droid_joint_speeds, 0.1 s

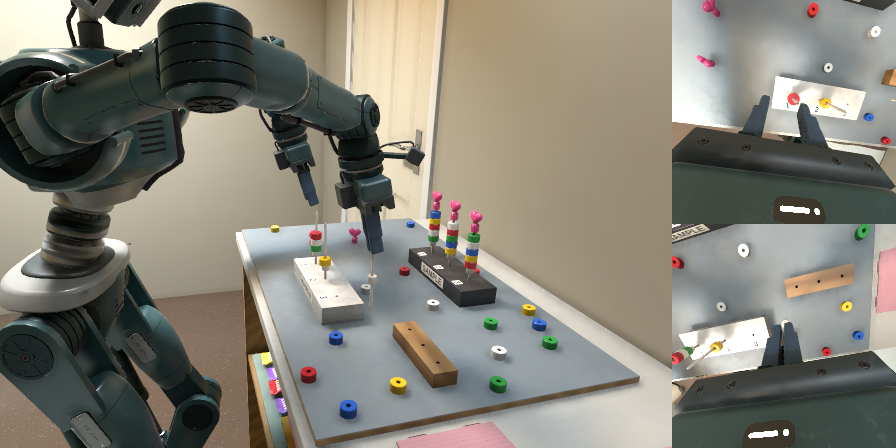R joints 112 39 -116 103 -86 67 49, 498 -165 183, 20 4 -98, 22 -98 0, 4. L joints 112 31 -109 124 -97 77 101, 402 97 193, 30 5 -95, 15 -99 0, 40. Torso joints 421. Base. Camera 367 -906 460, 8 95 -31, 100 -8 2

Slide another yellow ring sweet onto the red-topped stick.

[0.02, -0.35, 0.08, 0.37, -0.11, 0.00, 0.75, 1.00, 0.02, 0.82, -0.37, 0.50, -0.47, -0.15, -0.39, 0.64, 0.002, 0.000, 0.000, 0.00]
